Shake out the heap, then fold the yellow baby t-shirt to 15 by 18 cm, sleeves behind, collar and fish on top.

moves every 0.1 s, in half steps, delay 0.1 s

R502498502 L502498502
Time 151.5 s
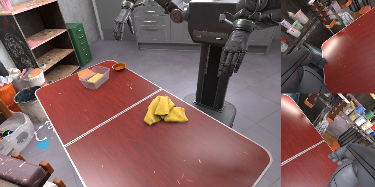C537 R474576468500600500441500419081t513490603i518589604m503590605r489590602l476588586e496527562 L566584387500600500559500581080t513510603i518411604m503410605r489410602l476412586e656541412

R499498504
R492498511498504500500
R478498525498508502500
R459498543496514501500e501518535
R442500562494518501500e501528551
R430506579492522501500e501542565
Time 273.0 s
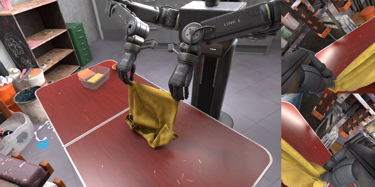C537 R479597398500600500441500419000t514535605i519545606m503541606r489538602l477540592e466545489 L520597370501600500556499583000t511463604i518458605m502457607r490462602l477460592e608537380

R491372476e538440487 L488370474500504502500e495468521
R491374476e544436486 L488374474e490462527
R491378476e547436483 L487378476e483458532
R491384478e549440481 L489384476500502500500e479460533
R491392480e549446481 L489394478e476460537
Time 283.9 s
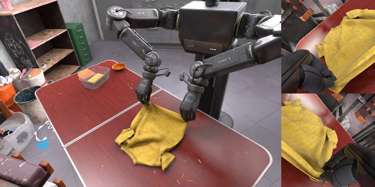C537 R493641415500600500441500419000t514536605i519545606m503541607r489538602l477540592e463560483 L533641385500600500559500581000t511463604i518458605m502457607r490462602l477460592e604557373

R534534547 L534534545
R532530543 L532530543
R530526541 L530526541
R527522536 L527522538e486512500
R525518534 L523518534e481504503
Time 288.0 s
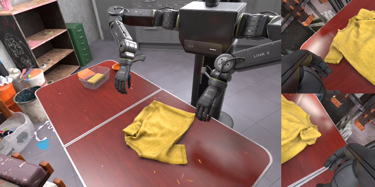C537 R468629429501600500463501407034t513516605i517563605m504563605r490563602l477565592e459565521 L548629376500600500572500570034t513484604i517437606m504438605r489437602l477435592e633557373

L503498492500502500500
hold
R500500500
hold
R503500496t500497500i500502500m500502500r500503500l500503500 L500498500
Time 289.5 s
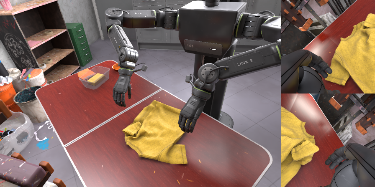C537 R471631406500600501458501409046t512510605i517569605m504568605r490569602l476570592e459563496 L529631366501600501573499568034t513484604i517437606m504438605r489437602l477435592e616558372

R528520419498510502500 L429530477
R525524429498512502500 L436532481498502502500
R523526443498512502500 L447536486
R519528452498510500500 L457538492500502502500
R515536464500510500500 L466542495498502502500
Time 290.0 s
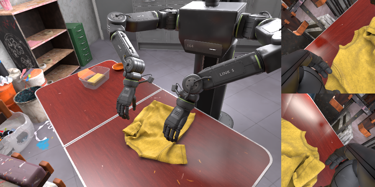C537 R475635390500600501451501413046t512510605i517569605m504568605r490569602l476570592e464565479 L515637362501600500574499568034t513484604i517437606m504438605r489437602l477435592e602563373

R514544472500510500500 L474546500e463532507
R513556482 L482552501e471534506
R510562487498508502500 L486556502498500502500e471538506
R507564491498506502500 L492556503e479536505
R505558495498506502500 L493552503497500504500
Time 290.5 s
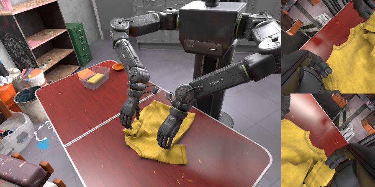C537 R478644385501600501446501416046t512510605i517569605m504568605r490569602l476570592e467571471 L510647361500600500574500567034t513484604i517437606m504438605r489437602l477435592e596569374

R503542496500504500500 L498536502
L500520502
hold
hold
hold
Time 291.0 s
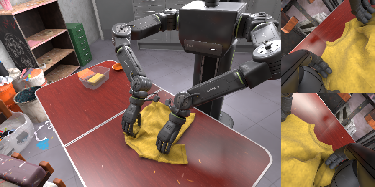C537 R478652384500600501444501417046t512510605i517569605m504568605r490569602l476570592e469576468 L509653361499600499574502567034t513484604i517437606m504438605r489437602l477435592e594574374

R502500502t500504500i500497500m500497500r500497500l500497500 L502502500
R502502502t500506500i500495500m500495500r500495500l500495500
Rt500506500m500495500 L502504500
Rt500505500i500495500m500495500r500495500l500495500
Rt500504500i500495500m500495500r500495500l500495500 Lm499499500
Rt500505500i500495500m500495500r500495500l500495500
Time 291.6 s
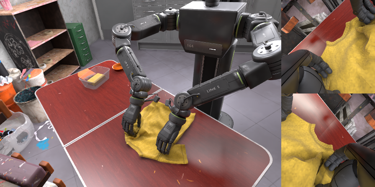C537 R478652384500600501444501417035t513516605i517564605m504563605r490564602l476565592e469576468 L509654361498600499574502567034t513484604i517437606m504438605r489437602l477435592e594574374

Rt500505500i500495500m500495500r500495500l501495500
Rt500505500i500495500m500495500r500495500l501495500
Rt500505500i500495500m500495500r500495500l500495500
Rt500505500i500495500m500494500r500495500l500495500 Lm500499500
Rt500505500i500495500m500494500r500495500l500495500
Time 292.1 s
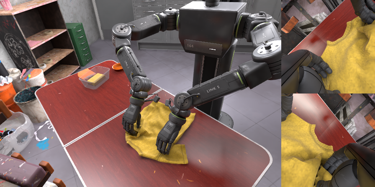C537 R478652384500600501444501417021t513523605i517556605m504556606r490556602l477557592e469576468 L509654361499600499574502567034t513484604i517437606m503437605r489437602l477435592e594574374

Rt500506500i500495500m500494500r500495500l500495500 Li501501499
Rt500506500i500494500m500494500r500495500l500495500 Lt500501500
Rt500506500i500494500m500494500r500495500l500495500 Lm501500501
Rt500506500i500494500m500494500r500495500l500495500
Rt500507499i500494499m500494499r500495500l500495500 Li500499501
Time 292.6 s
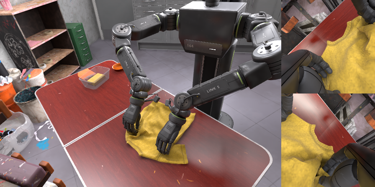C537 R478652384500600501444501417005t513530605i517549606m504547606r490549602l477550592e469576468 L509654361499600499574502567034t513484604i518438605m503437605r489437602l477435592e594574374

Rt500508499i500493499m500493499r500495500l500494500 L502502502
Rt500509499i500493499m500493499r500495500l500494500
Rt500505499i500493498r500495500l501495500
Rt500513496m500495497r500495500
Rt503532488i498485494m501490495r500497500 Lt499500501
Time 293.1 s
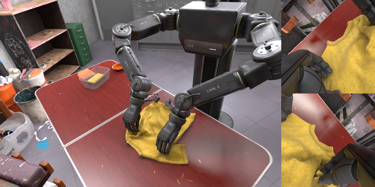C537 R478652384500600501444501417000t513530607i518543606m503542607r490541602l476541592e469576468 L509654361499600499574502567034t513484604i518437606m504438605r489437602l477435592e594574374

Rt505545477i497480489m502487492
Rt506548472i496477487m502485492
Lm500499500
Lt500501500
Rt506545473 Lm499499500
Rm502487492 Lt500501499
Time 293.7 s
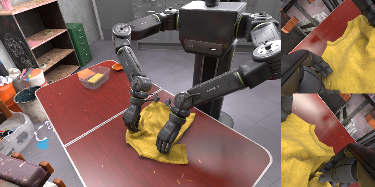C537 R478652384500600501444501417000t514534606i519544606m503540606r490538602l477540592e469576468 L509654361499600499574502567034t512484605i518437606m503437605r489437602l477435592e594574374

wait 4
R500490502
R500478502 Li499500499
R495466503498500502500 Lm500499500
R493460505
R489460508e492474513 Lt500501501m501499501e498504500
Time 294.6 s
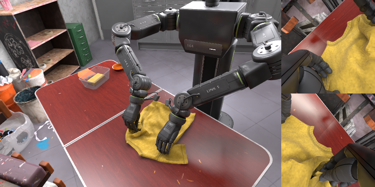C537 R478650384500600500444501417000t514534606i519544606m503541606r490538602l477540592e468575469 L509654361498600499574502567034t512484604i517437605m503437605r489437602l477435592e594574374

R484464512 Lt500500501i500499501r500502500l500502500
R480470515500502500500 Lt501495500i500502500m500501500r500505500l500505500
R473474518 Lt501490498i500505500m500503499r500505500l500505500
R466476523500504500500 Lt501492498r500505500l500505500
R462480527500504500500 Lt500496499i500502500
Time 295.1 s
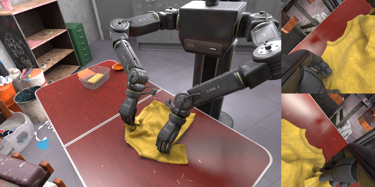C537 R475643386500600500443500418000t514535606i519545606m503541606r490538602l477540592e467570473 L509654361499600499574502567030t513481604i517439605m503438605r490441602l477439592e594574374

R459484530 Lt500501500r500503500l500503500
R457488532500504500500 Lm500501501
R459492530 Lt500502501
R464496527e491494523 Lt500503501
R475498519
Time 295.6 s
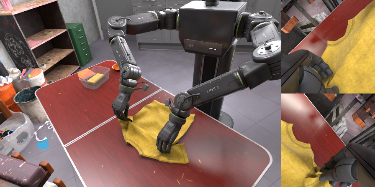C537 R467641391500600500441500419000t514535606i519545606m503541607r490538602l477540592e463569479 L509654361498600499574502567024t513477603i517441605m504440605r490445602l477443592e594574374

Lr500501500l500501500
R495498505 L502502500
hold
hold
hold
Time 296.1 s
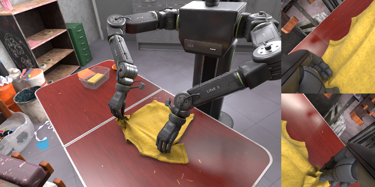C537 R464640393500600500441500419000t514535606i519545606m503541607r490538602l477540592e462568482 L509654361498600499574502567025t513479604i517441605m504441605r490446602l476444592e594575374

hold
R500508502
R500516502
R498528502
R498536502
R497542504
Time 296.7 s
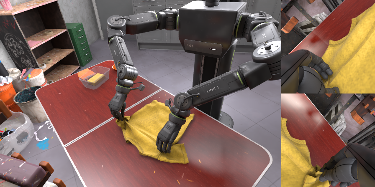C537 R463643394500600500441500419000t514535606i519545606m503541607r490538602l477540592e462569482 L509654361498600499574502567025t513479604i517441605m504441605r490446602l476444592e594575374

R497544504500502500500
R497540504
R500534502
R500524502
hold
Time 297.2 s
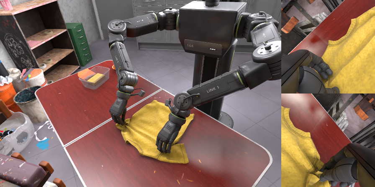C537 R463651394500600500441500420000t514535606i519545606m503541607r490538602l477540592e463574480 L509654361498600499574502567025t513479604i517441605m504441605r490446602l476444592e594575374

hold
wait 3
Rt505543474i496475487
Rt503530485i497485493m500495496r499507501l498505501
Rt500504497i499506500m500514501r499516501l497517502
Rt499481499i500518499m500524500r499522501l499527500
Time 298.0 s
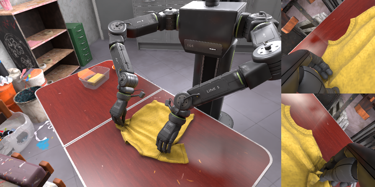C537 R463652394500600500440500420000t514535606i520545606m503541607r489539602l477541592e463575480 L509654361498600499574502567025t513479604i517441605m504441605r490446602l476444592e594575374

Rt498476499i497516499m501520499r500522500l501522499
Rt499474499i497518498m501513498r501513499l502512498
Rt499487499i498508499m501506499r501507499l502505499
Rt500496500
Ri500499500m500502500
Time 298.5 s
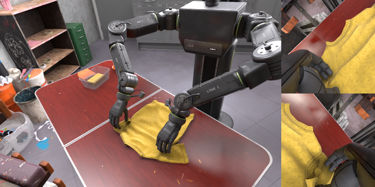C537 R463652394500600500440500420040t513512604i517566605m504564605r489565603l476567592e463575480 L509654361499600499574502567025t513479604i517441605m504441605r490446602l476444592e594575374

hold
Rt500501500
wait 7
R502496502
R500486502
R500476502
R497464504e497476506 Le498504500
R495454505500498500500
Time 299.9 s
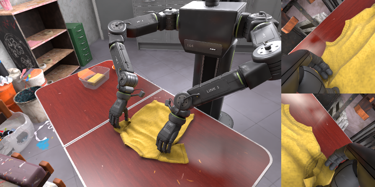C537 R463651394500600500440500420040t513513604i517565605m504566605r489566603l477568592e463575481 L509654361499600499574502567025t513479604i517441605m504441605r490446602l476444592e594575374

R492450511500496500500
R490448515502494500500
R487450522502492500500
R484452530500492500500
R482456538500490500500
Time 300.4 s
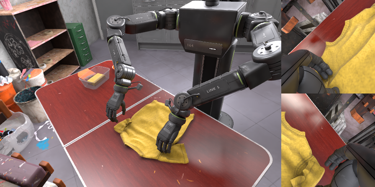C537 R461642396500600500442500418040t513513604i517565605m504566605r489566603l477568592e461569485 L509654361499600499574502567025t513479604i517441605m504441605r490446602l476444592e594575374

R482460542500490500500
R484468542
R486476538500494500500
R492484527
R496492516
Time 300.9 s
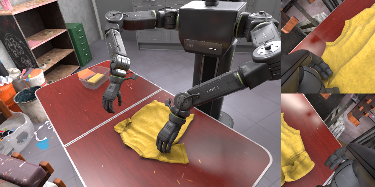C537 R457635403500600500447500415040t513513604i517565605m504566605r489566603l477568592e459566494 L509654361499600499574502567025t513479604i517441605m504441605r490446602l476444592e594575374

hold
hold
hold
R511500494t500494500i500506500m500506500r500506500l500505500
R520502485500502500500e506496475
R532508474500504500500e510496459
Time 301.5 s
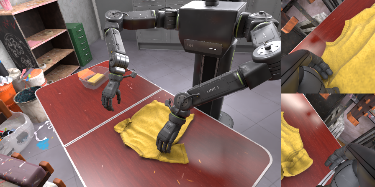C537 R457634405500600500448500415042t513512604i517566605m504567605r489567603l477569592e459566496 L509654361499600499574502567025t513479604i517441605m504441605r490446602l476444592e594575374

R537512469500506500500e511500453
R541518466500506500500
R541524466500508500500
R539528469500508500500
R534532473500508500500
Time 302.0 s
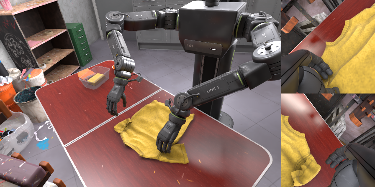C537 R463637399500600500445500416052t513507604i517571605m504572605r489572603l477573592e460566489 L509654361499600499574502567025t513479604i517441605m504441605r490446602l476444592e594575374

R529536478500506500500
R523540483500506500500
R518542488
R513544494
R509542495
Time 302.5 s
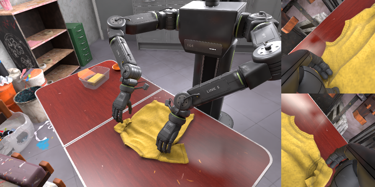C537 R468644395500600501441500419052t513507604i517571605m504572605r489572603l477573592e462570481 L509654361499600499574502567025t513479604i517441605m504441605r490446602l476444592e594575374

R504538499e506516487
R504526499e504514488
Re503508494
hold
hold
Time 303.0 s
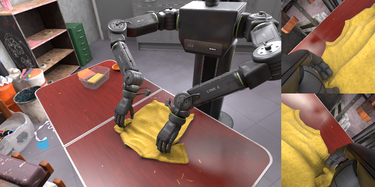C537 R469651394500600501441500419052t513507604i517571605m504572605r489572603l477573592e463574479 L509654361499600499574502567025t513479604i517441605m504441605r490446602l476444592e594575374

hold
Rt500504500i500497500m500497500r500497500l500498500
Rt500506500i500494500m500495500r500495500l500496500
hold
Rt500505500i500495500m500495500r500495500l500497500
Rt500504500i500495500m500495500r500495500l500497500
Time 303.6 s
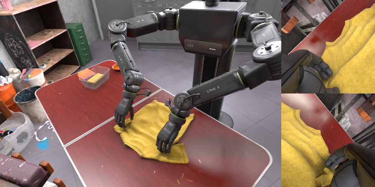C537 R469651394500600500441500419043t513512604i517566605m504568605r489568603l477570592e463574479 L509654361499600499574502567025t513479604i517441605m504441605r490446602l476444592e594575374

Rt500504500i500495500m500495500r500495500l500497500
Rt500504500i500496500m500495500r500494500l500497500
Rt500504500i500496500m500495500r500494500l500497500
Rt500504500i500496500m500495500r500494500l500497500
Rt500504500i500496500m500495500r500494500l500497500
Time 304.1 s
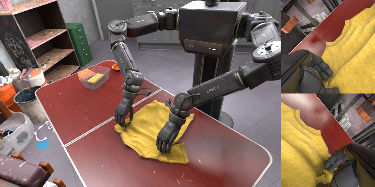C537 R469651394500600500441500419030t513517604i517560605m504560605r489560603l477565592e463574479 L509654361499600499574502567025t513479604i517441605m504441605r490446602l476444592e594575374

Rt500504500i500496500m500495500r500494500l500497500
Rt500504500i500496500m500495500r500494500l500497500
Rt500504500i500496500m500495500r500494500l500497500
Rt500504500i500496500m500495500r500494499l500496500
Rt500504500i500496500m500495500r500494499l500495500
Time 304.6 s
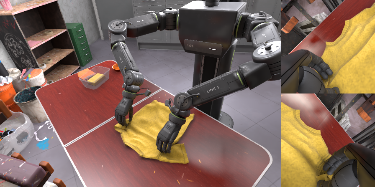C537 R469651394500600500441500419018t513523605i517554605m504553605r489551603l477561592e463574479 L509654361499600499574502567025t513479604i517441605m504441605r490446602l476444592e594575374

Rt500505500i500496500m500495500r500494500l500495500
Rt500505500i500496500m500495500r500495500l500494500
Rt500505500i500496500m500495500r500495500l500494500
Rt499505500i500495500m500495500r500494500l500494500
Rt499505500i500495500m500495500l500494500
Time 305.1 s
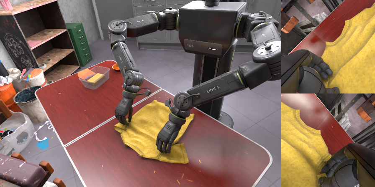C537 R469651394500600500441500419005t513529605i517548605m504545605r489543602l477553592e463574479 L509654361499600499574502567025t513479604i517441605m504441605r490446602l476444592e594575374

Rt500505500i500495500m500495500l500494500
Rt500506500i500495500m500495500l501494500
Rt500507499i500494498l501493499
Rt500509499i500494498l501494499
Rt502520493i499491496m501493496
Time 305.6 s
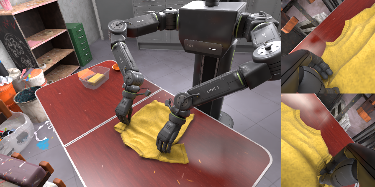C537 R469651394500600500441500419000t512532606i518543606m503541607r489538602l477544592e463574479 L509654361499600499574502567025t513479604i517441605m504441605r490446602l476444592e594575374

Rt504534484i498485493m501489494
Rt507546473i497479488m501486491
hold
hold
Rt507538476m502483490
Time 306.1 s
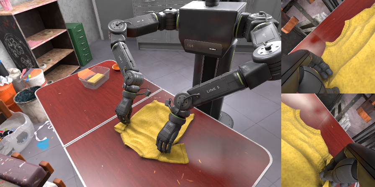C537 R469651394500600500441500419000t512539604i518538604m503544608r489538602l477540591e463574479 L509654361499600499574502567025t513479604i517441605m504441605r490446602l476444592e594575374

hold
hold
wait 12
R497490504497500493500
R495480505492500489500
R491468509485500480500
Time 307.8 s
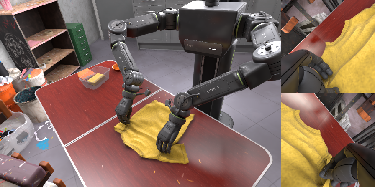C537 R469650394501600500441501419000t511542604i518538604m502545608r489538602l477540591e463574479 L509654361498600499574502567025t513479604i517441605m504441605r490446602l476444592e594575374

R486466512481500475500
R484470516478500471500
R479476519476500468500e481502560
R479484521476500468500
R477488521478500471500
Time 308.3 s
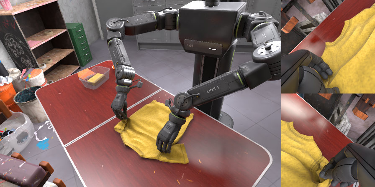C537 R467645396518597487441500419000t511542604i518538604m501545608r489538602l477540591e460574489 L509654361499600499574502567025t513479604i517441605m504441605r490446602l476444592e594575374

R479492521480500473500
R479494519483500477500
R486496514488500484500
hold
hold
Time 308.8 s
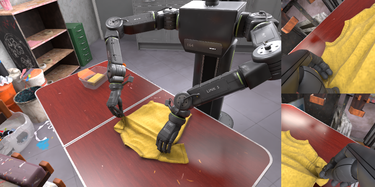C537 R463644399533591476441500419000t511542604i518538604m501545608r489538602l477540591e458575498 L509654361499600499574502567025t513479604i517441605m504441605r490446602l476444592e594575374

hold
hold
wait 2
R503502507
R506504513502500502500
R507508519503500505500
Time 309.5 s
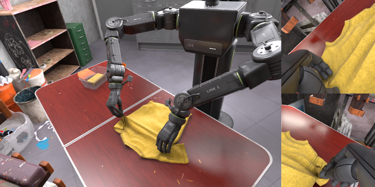C537 R463644400534591475441500419000t511542604i518538604m501545608r489538602l477540591e458575499 L509654361499600499574502567025t513479604i517441605m504441605r490446602l476444592e594575374

R509512522505500507500
R511516524507500509500
R513518522507500509500
R511522522507500509500
R511524520507500509500
